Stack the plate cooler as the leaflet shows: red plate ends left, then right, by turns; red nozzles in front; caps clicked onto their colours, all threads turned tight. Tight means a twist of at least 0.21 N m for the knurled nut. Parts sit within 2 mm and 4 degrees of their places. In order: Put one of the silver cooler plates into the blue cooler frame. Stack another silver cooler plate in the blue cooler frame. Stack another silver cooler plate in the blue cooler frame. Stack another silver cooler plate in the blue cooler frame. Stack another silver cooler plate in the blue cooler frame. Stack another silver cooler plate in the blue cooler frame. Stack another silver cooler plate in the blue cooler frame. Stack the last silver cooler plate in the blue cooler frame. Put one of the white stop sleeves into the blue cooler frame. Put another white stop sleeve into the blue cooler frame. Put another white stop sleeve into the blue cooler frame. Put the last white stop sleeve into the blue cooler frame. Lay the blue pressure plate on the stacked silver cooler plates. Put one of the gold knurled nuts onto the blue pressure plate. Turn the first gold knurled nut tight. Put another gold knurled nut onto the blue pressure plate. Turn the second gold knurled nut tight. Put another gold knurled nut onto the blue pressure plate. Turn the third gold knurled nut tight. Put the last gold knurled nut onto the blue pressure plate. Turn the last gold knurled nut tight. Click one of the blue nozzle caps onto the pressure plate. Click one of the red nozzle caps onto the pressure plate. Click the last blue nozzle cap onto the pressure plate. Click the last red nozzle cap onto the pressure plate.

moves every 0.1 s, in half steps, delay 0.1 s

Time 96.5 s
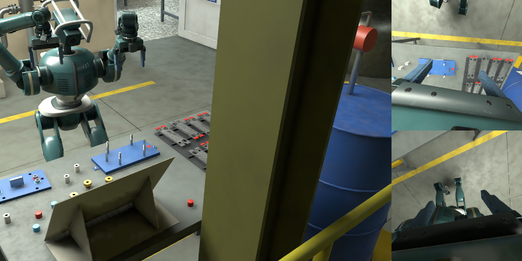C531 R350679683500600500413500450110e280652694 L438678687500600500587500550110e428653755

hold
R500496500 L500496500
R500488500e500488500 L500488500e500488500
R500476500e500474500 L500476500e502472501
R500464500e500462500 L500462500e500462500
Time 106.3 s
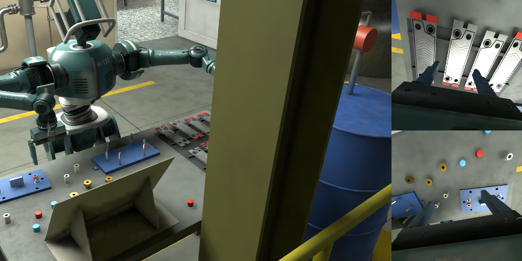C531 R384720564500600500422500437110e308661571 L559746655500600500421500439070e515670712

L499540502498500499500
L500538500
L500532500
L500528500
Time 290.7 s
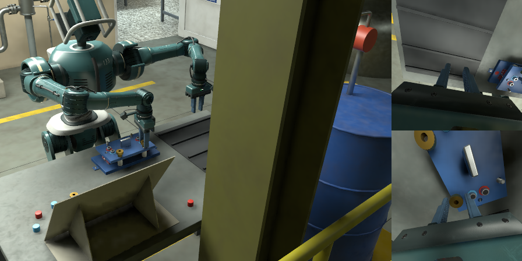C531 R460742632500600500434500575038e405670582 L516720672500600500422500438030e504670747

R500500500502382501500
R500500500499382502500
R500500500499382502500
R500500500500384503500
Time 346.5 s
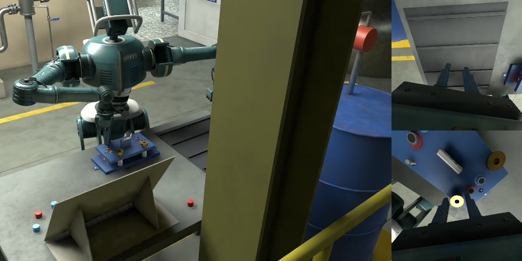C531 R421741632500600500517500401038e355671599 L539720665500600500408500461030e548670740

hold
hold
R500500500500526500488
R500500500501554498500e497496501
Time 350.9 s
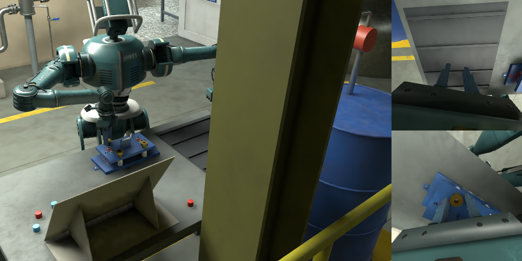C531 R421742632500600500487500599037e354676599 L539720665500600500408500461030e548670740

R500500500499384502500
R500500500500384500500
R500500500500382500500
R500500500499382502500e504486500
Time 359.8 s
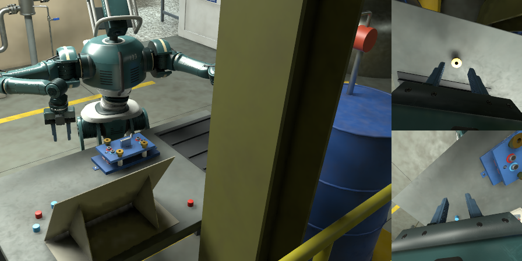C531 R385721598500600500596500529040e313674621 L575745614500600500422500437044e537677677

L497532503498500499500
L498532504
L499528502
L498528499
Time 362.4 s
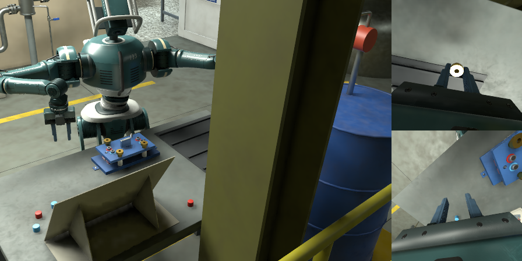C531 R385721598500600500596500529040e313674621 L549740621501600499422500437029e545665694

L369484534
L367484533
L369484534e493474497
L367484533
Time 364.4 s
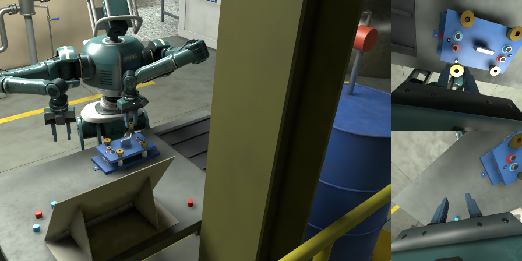C531 R385721598500600500596500529040e313673621 L443730650500600500422500437029e512645661

hold
L500500500
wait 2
L500506500
L500514500
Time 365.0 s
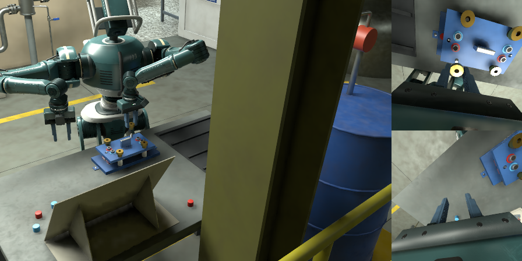C531 R385721598500600500596500529040e313673621 L443731650500600500422500437029e511646661

L500522500
L500526500
L500524500498502499500e491506492
L499520502e490502493
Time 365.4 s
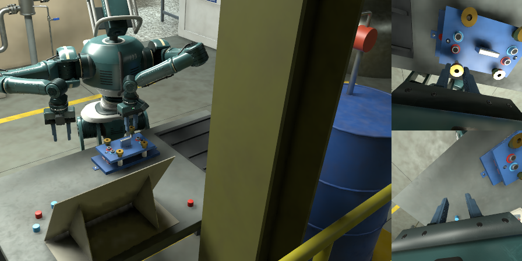C531 R385721598500600500596500529040e313673621 L443736650500600500422500438029e510648659

L502516501
L500514500
L500512500
L500508500
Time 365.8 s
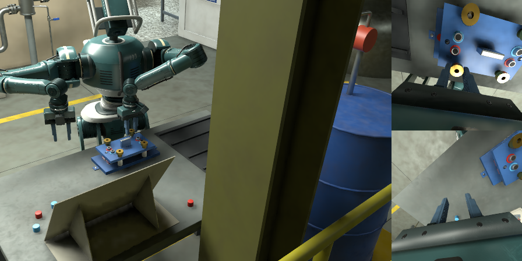C531 R385721598500600500596500529040e313673621 L443740650500600500421500438029e509649658

hold
hold
L500502500500524500506
L500502500500552500500
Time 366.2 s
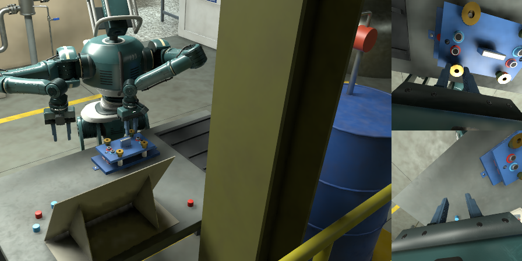C531 R385721598500600500596500529040e313673621 L443740650500600500414500448029e509650658

L500502500500582500500
L501502498501606498500
L501502498501616498500e503510497
L500502500502616501500
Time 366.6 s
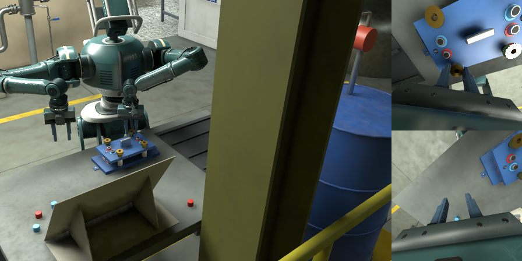C531 R385721598500600500596500529040e313673621 L443740650500600500401500512029e510652657

L500502500502618501500
L500502500502620501500e503508499
L500502500500618500500
L500502500500618500500
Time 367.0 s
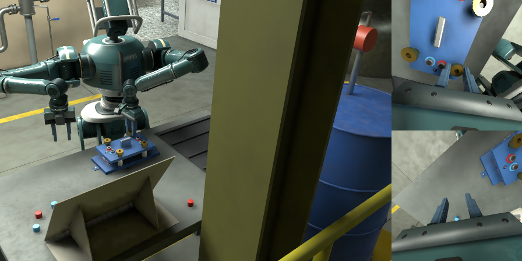C531 R385721598500600500596500529040e313673621 L443740650501600500448500585029e511654657

R500500500 L500502500502618501500
L500502500502616501500e503508499
L500502500502616501500
L500502500502616501500
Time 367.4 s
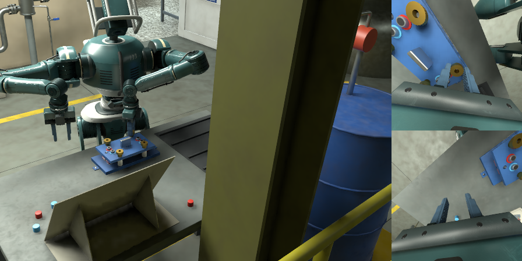C531 R385721598500600500596500529040e313673621 L443740650500600500533500594029e512656657

L500502500502616501500
L500502500502616501500e498504499
L500502500500618500500
L500502500500618500500
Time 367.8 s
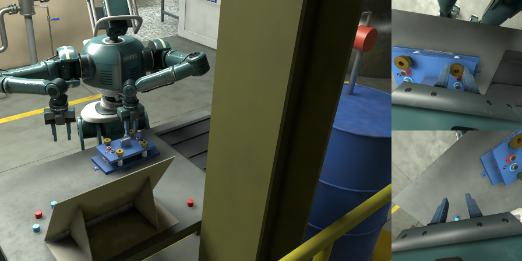C531 R385721598500600500596500529040e313673621 L443740650500600500594500535029e513657657

L500502500500618500500
L501502498500616500500
L501502498503618499500e501506498
L501502498501616498500
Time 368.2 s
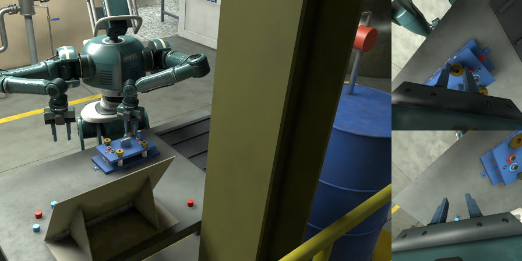C531 R385721598500600500596500529040e313673621 L443740650500600500580500440029e513659657

L500502500500610500500
L501502498500598500500e500500500
L501500498500564500500
L501502498500526500510
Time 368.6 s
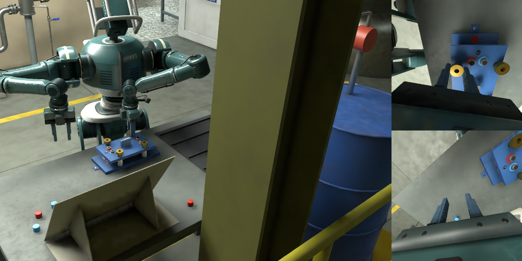C531 R385721598500600500596500529040e313673621 L443740650501600500534500406029e513660657

L501502498500486500508
L501502498500452500500
L500500500500418500500
L499498502500394500500
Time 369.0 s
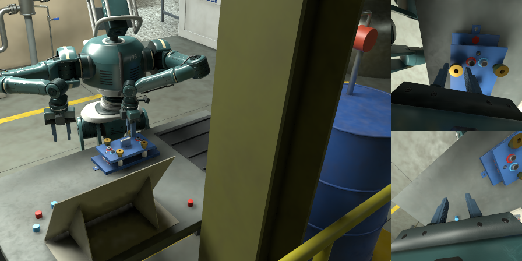C531 R385721598500600500596500529040e313673621 L443741650500600500562500422037e514660657

L500500500500384500500e497490501
L500500500498384499500
L500500500498384499500
L499500502500384500500
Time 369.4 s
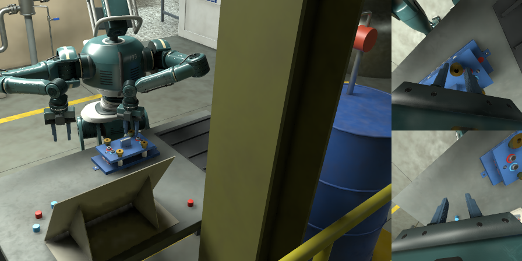C531 R385721598500600500596500529040e313673621 L443740650501600500600499508037e513658657

L500500500500382500500e496490500
L500500500498382499500
L500500500498382499500
L500500500500384500500
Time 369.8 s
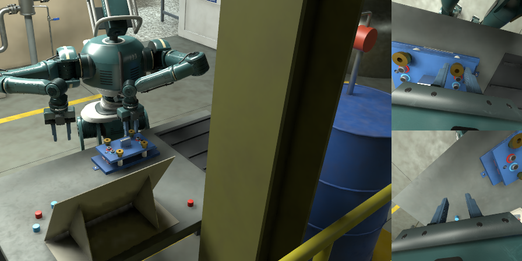C531 R385721598500600500596500529040e313673621 L443740650501600500556499583037e512657657

L500500500500384500500
L500500500498384499500e496490500
L500500500498382499500
L500500500498382499500
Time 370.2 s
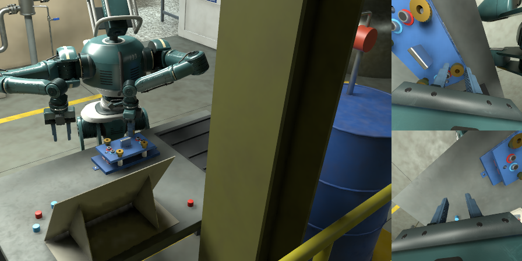C531 R385721598500600500596500529040e313673621 L443740650501600500482500598037e512656657

L500500500498384499500e497488501
L500500500498384499500
L500500500500384500500
L500500500499382502500e495488502
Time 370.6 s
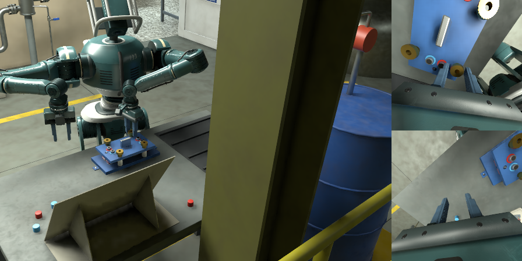C531 R385721598500600500596500529040e313673621 L443740650501600500412500548037e511654657

L500500500498382499500
L500500500498384499500
L500500500500384500500
L500500500500384500500e490484502
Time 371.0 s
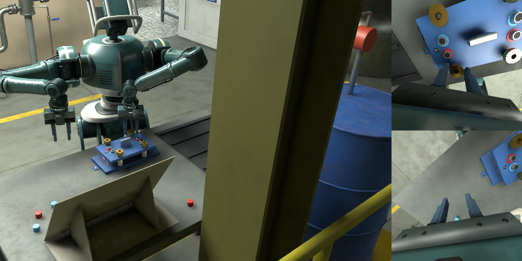C531 R385721598500600500596500529040e313673621 L443740650500600500407500463037e510652657

L500500500500382500500
L500498500498388499500
L500500500500412500500
L500500500500442500500
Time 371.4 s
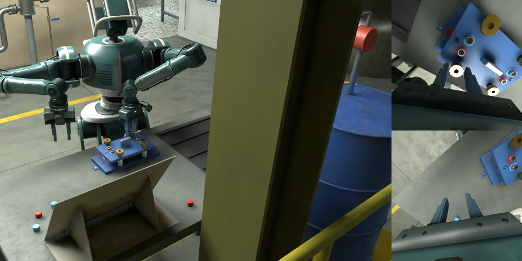C531 R385721598500600500596500529040e313673621 L443740650500600500462500408037e508648658

L500500500500470500500
hold
hold
L500500500500526500488
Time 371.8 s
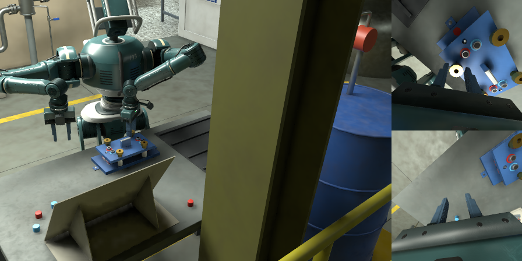C531 R385721598500600500596500529040e313673621 L443740650500600500472500404037e508648658

L500500500500554500500
L500500500500582500500
L501500498500604500500
L501500498500614500500e503508499
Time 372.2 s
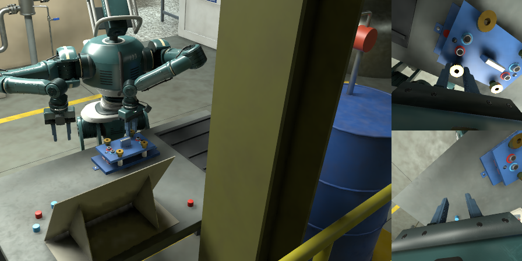C531 R385721598500600500596500529040e313673621 L443740650500600500425500433029e510651658

L500500500500616500500
L500500500500616500500
L500500500502618501500
L500500500503618499500
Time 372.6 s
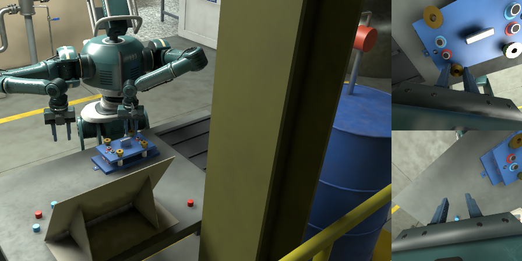C531 R385721598500600500596500529040e313673621 L443740650500600500403500526029e511653657

L500500500500618500500e503506499
L500500500500618500500
L500500500500618500500
L500500500502618501500
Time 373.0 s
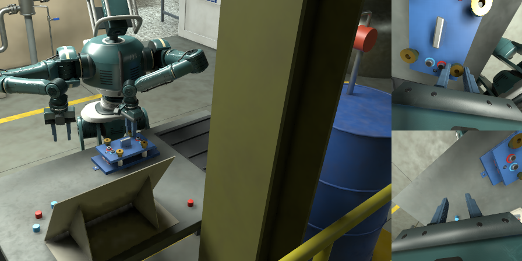C531 R385721598500600500596500529040e313673621 L443741650501600500450500587029e511655657

L500500500502616501500e502504501
L500500500502616501500
L500500500502616501500
L500500500502618501500
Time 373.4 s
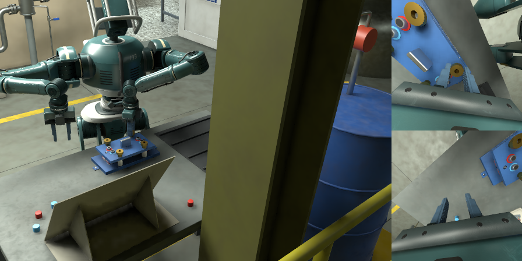C531 R385721598500600500596500529040e313673621 L443741650500600500534500594029e512657657

L500500500502618501500e504506500
L500500500502616501500
L500500500500616500500
L500500500500616500500
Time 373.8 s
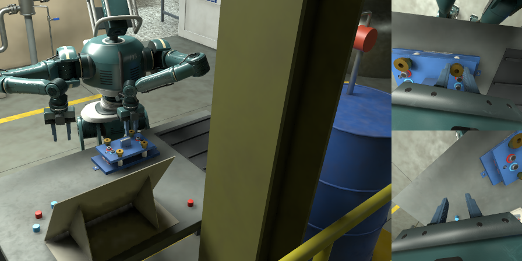C531 R385721598500600500596500529040e313673621 L443741650500600500598500522029e513659657

L500500500501618498500e496498498
L500500500500618500500
L500500500502616501500
L500500500503618499500
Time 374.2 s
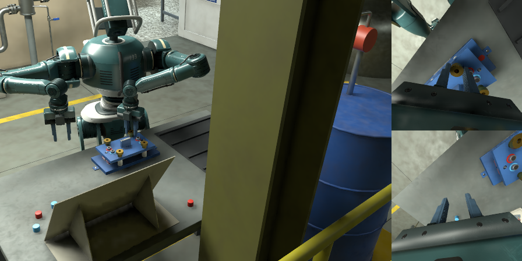C531 R385721598500600500596500529040e313673621 L443741650500600500579500438029e514660657

L500500500500612500500
L500500500500588500500e500498500
L500500500500554500510
L500500500500506500508
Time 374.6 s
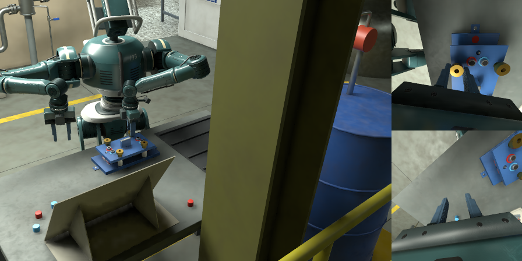C531 R385721598500600500596500529040e313673621 L443741650500600500535500406033e513660657

L500500500500460500500
L500500500500420500500
L500500500500394500500e496492500
L500500500500384500500
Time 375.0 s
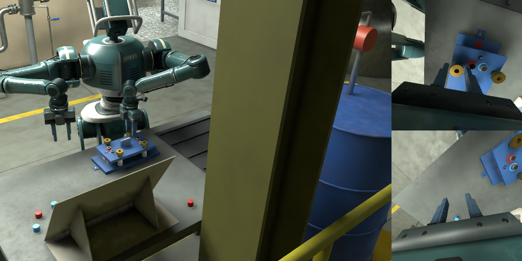C531 R385721598500600500596500529040e313673621 L443741650500600500584500446037e513659657

L500498500498382499500
L500500500498382499500
L500500500500384500500
L500500500500384500500e496492500
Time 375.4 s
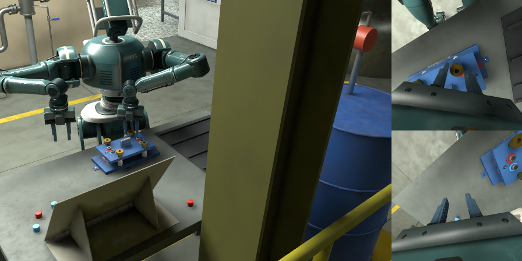C531 R385721598500600500596500529040e313673621 L443741650501600500598499520037e513659657

L500500500498382499500
L500500500498384499500
L500500500500382500500e497492501
L500500500500382500500
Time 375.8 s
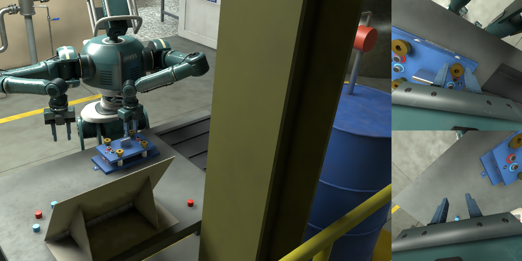C531 R385721598500600500596500529040e313673621 L443741650501600500546499589037e512657657

L500500500498384499500
L500500500498384499500
L500500500498384499500e497490501
L500500500498382499500
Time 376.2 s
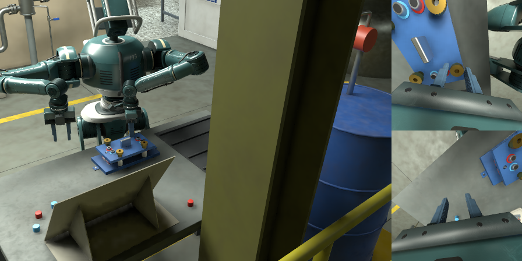C531 R385721598500600500596500529040e313673621 L443741650501600500461500592037e512655657

L500500500498384499500
L500500500499384502500e495488502
L500500500499384502500
L500500500500384500500
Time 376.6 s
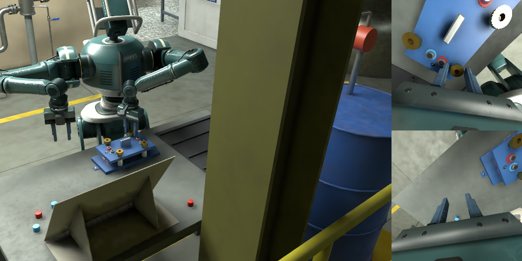C531 R385721598500600500596500529040e313673621 L443741650500600500401500517037e511653657

L500500500500382500500
L500498500498382499500
L500498500499384497500e489482500
L500500500501384498500
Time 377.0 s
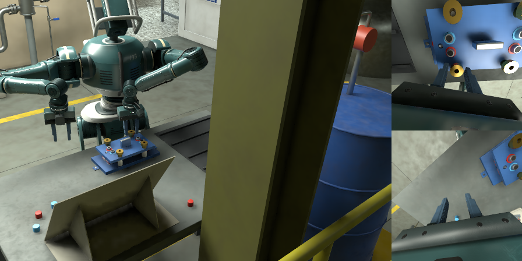C531 R385721598500600500596500529040e313673621 L443740650500600500418500443037e510651657

L500502500500388500500
L500500500500412500500
L500500500500440500500
L500500500500470500500
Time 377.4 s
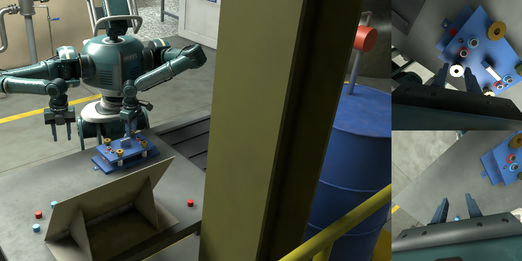C531 R385721598500600500596500529040e313673621 L443741650500600500473500404037e509649657

L500500500500490500500
hold
hold
L500500500500526500488e497496501
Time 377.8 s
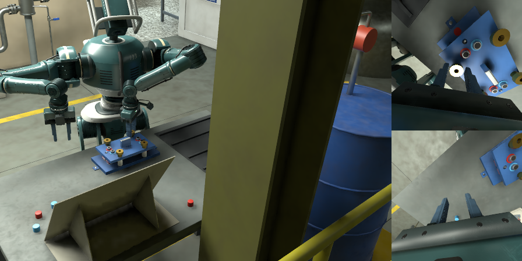C531 R385721598500600500596500529040e313673621 L443741650500600500473500404037e509649658

L500500500500554500500
L499500502500582500500
L500500500500604500500
L500500500500616500500
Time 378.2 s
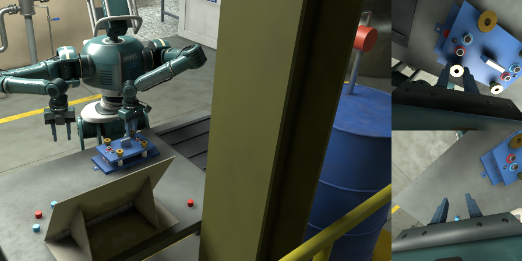C531 R385721598500600500596500529040e313673621 L443741650501600500419501442029e509651657

L500500500500618500500e504508500
L500500500500616500500
L500500500500618500500
L500500500500618500500
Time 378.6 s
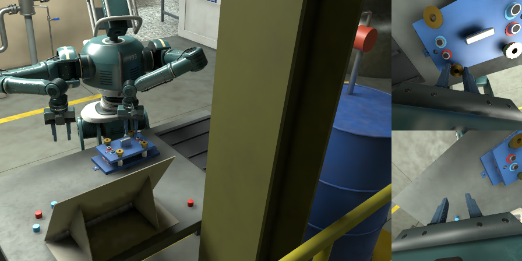C531 R385721598500600500596500529040e313673621 L443741650500600499401501515029e511653657

L500500500500616500500e503506499
L500500500503616499500
L500500500503616499500
L500500500500616500500
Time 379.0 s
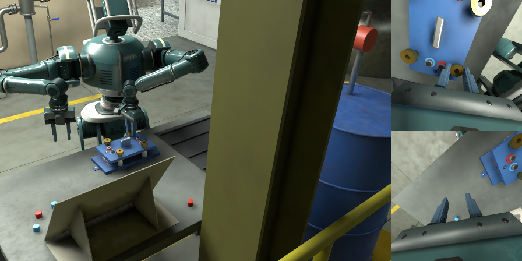C531 R385721598500600500596500529040e313673621 L443741650501600500449501586029e511655657

L500500500500616500500e504504502
L500500500502618501500
L500500500502618501500
L500500500500618500500e503504499
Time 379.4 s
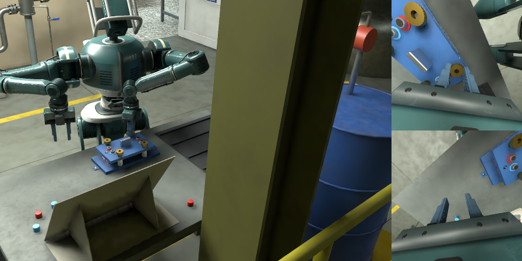C531 R385721598500600500596500529040e313673621 L443741650500600500545501589029e513657657

L500500500500616500500
L500500500501616498500
L500500500501616498500
L500500500500618500500e502504501
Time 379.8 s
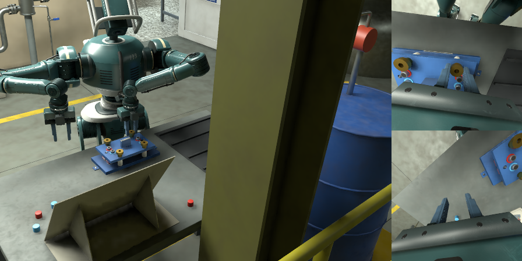C531 R385721598500600500596500529040e313673621 L443741650500600499598500521029e513658657

L500500500500616500500
L500500500501616498500
L500500500501618498500e496500498
L500500500501618498500
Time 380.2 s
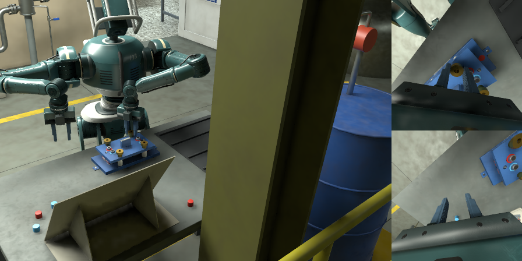C531 R385721598500600500596500529040e313673621 L443741650500600500585500447029e513659657

L500500500500612500500
L500500500500588500500
L500500500500556500510
L500500500500506500509
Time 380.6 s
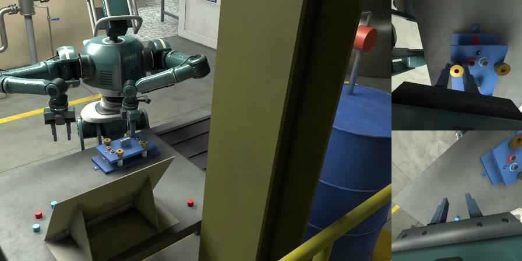C531 R385721598500600500596500529040e313673621 L443741650500600500535500406033e514660657

L500500500500460500500e494494499
L500500500500420500500
L500500500500394500500
L500500500500386500500
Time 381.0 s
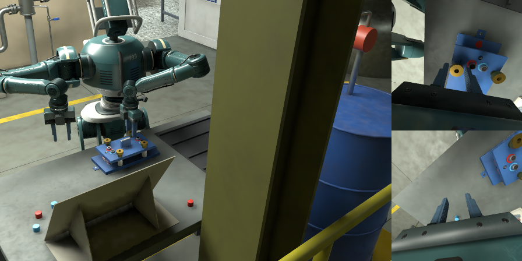C531 R385721598500600500596500529040e313673621 L443741650500600500584500446038e513659657

L500500500500384500500e496492500
L500500500500384500500
L500500500500382500500
L500500500498382499500
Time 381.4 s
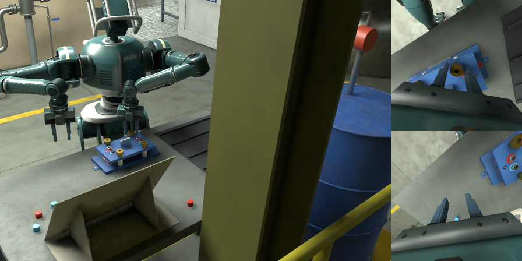C531 R385721598500600500596500529040e313673621 L443741650500600500598500520038e513658657

L500500500498384499500e500490500
L500500500499384502500
L500500500499382502500
L500500500500384500500e496490500
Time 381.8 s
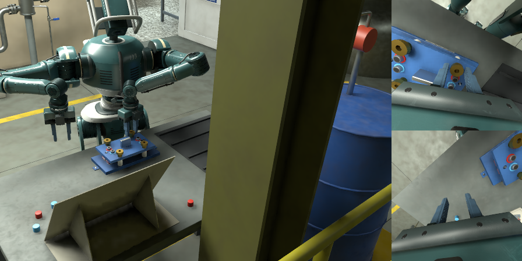C531 R385721598500600500596500529040e313673621 L443741650500600500536500593038e513657657

L500500500500384500500
L500500500500382500500
L500500500500384500500
L500500500498384499500e494488499
